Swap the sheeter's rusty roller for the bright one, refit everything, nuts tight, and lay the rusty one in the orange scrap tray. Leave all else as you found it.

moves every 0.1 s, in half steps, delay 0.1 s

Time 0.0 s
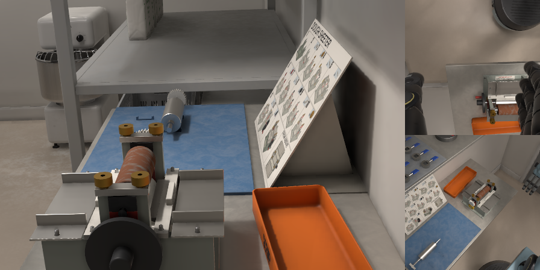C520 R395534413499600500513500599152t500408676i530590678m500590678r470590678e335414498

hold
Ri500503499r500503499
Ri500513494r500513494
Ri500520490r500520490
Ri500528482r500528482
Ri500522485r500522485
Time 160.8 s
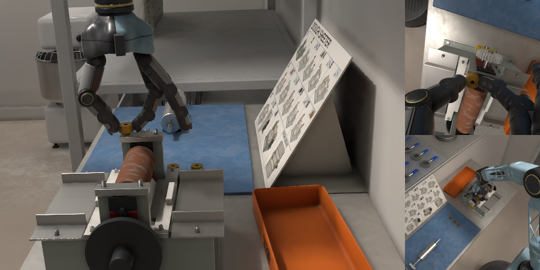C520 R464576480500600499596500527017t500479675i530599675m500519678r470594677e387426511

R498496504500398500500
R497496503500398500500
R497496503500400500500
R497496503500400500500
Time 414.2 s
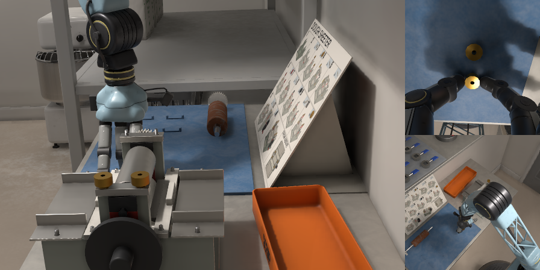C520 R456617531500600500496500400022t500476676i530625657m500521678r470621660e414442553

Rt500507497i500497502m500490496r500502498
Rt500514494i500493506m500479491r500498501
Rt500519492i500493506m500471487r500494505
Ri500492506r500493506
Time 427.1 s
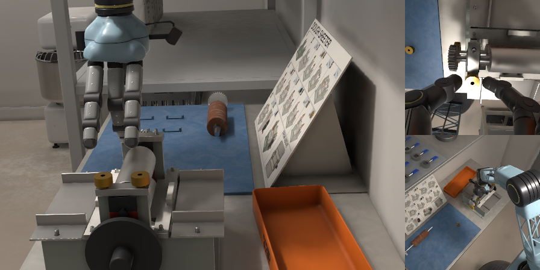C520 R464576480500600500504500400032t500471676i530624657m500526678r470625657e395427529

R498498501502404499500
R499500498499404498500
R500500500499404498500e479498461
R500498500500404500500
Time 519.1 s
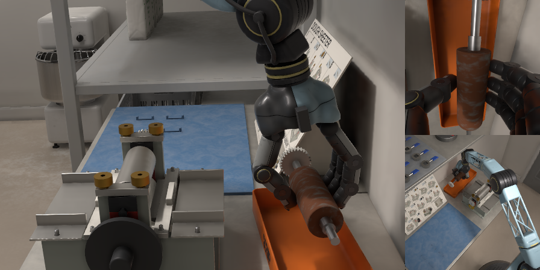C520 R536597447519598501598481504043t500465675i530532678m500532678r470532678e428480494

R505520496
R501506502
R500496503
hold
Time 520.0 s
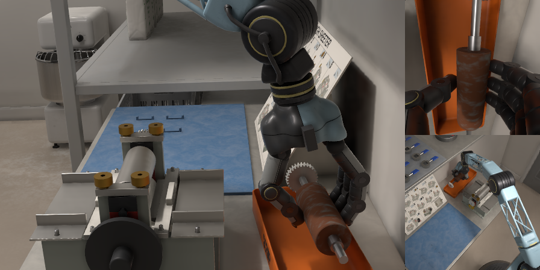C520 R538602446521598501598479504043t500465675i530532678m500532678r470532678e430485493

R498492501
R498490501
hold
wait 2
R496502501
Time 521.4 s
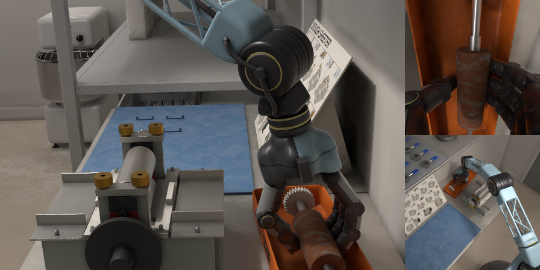C520 R537614446521598500598479503043t500465675i530532678m500532678r470532678e431491492

Rt500499500i500501500m500501500r500501500
hold
Ri500501500m500501500r500501500
Rt500500499i500501500m500501500r500501500
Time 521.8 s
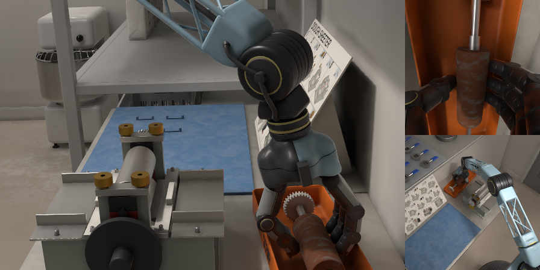C520 R537615446521598500598479503047t500463676i530533678m500533678r470533678e431491492

Rt500498500i500503500m500503500r500503500
Rt500496500i500504500m500504500r500504500
hold
Rt500498500i500503500m500503500r500503500
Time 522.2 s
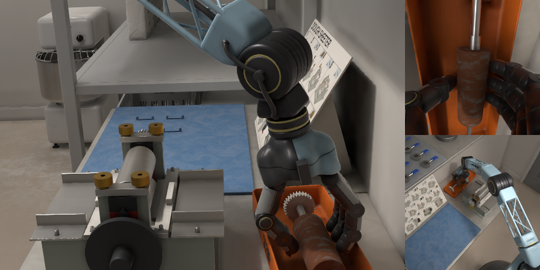C520 R536615446521598500598479503050t500462675i530536678m500535678r470535678e431491492

hold
Ri500501500m500501500r500501500
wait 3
Rt500500501
R500500500
hold
hold
R498490501
R496476501
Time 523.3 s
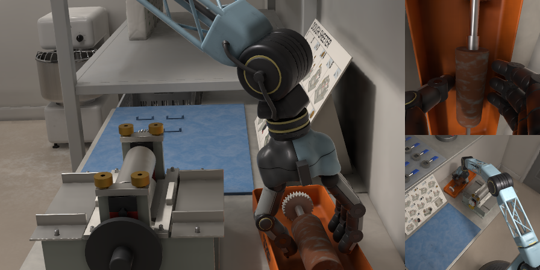C520 R536615446521598500598479503055t500460676i530538678m500538678r470538678e431491492

R490454500
R486438498t500499500i500501500m500501500r500501500
R477420500t500495500i500505500m500505500r500505500
R466410502t500492500i500508500m500508500r500508500
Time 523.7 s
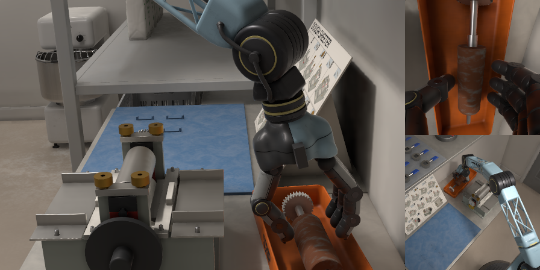C520 R535607446521598500598479503055t500460676i530538678m500538678r470538678e429484492

R444404504t500491500i500509500m500509500r500509500e456404515
R424406505e444394517
R408410504e431392517
R398414505e424394517
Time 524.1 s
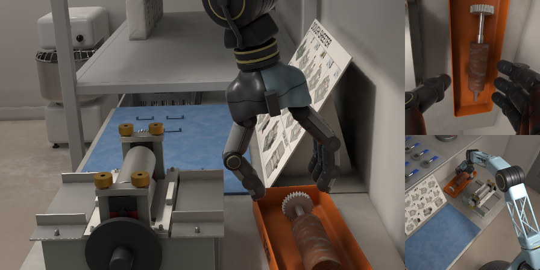C520 R524588447521598500598479503071t500452676i530547678m500547678r470547678e419464495

R393420507
R393422507
R390424506
R390426506
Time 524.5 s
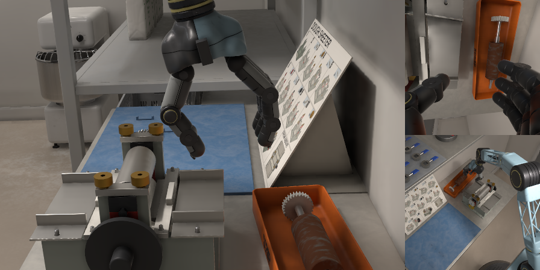C520 R502570448522598500598478503073t500451676i530548678m500548678r470548678e402443499

R395432507
R404440505
R420450503
R434458501
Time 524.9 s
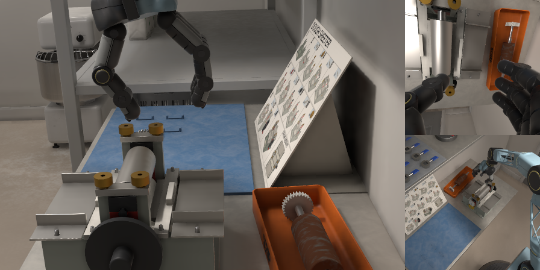C520 R480556449522598500598478503074t500451676i530548678m500548678r470548678e384427504

R453468502
R466478502
R483488501
hold
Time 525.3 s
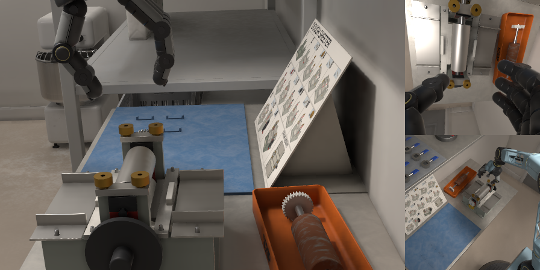C520 R469549449521598500598479503074t500451676i530548678m500548678r470548678e375421508

R500500500
hold
hold
hold
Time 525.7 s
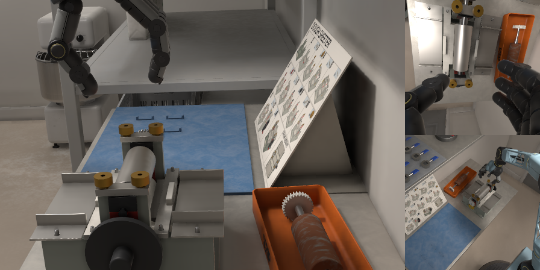C520 R468548449521598501598479503074t500451676i530548678m500548678r470548678e374421508

hold
hold
hold
hold
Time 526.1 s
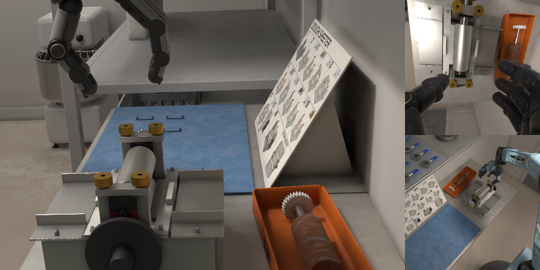C520 R468548449521598501598479503074t500451676i530548678m500548678r470548678e374421508

hold
hold
hold
hold
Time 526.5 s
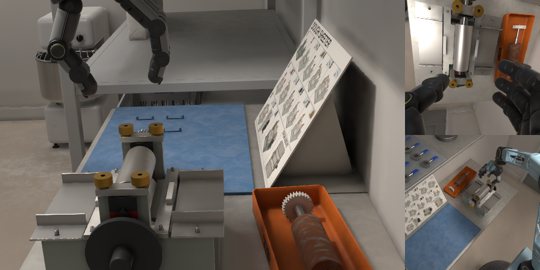C520 R468548449521598501598479503074t500451676i530548678m500548678r470548678e374421508

done
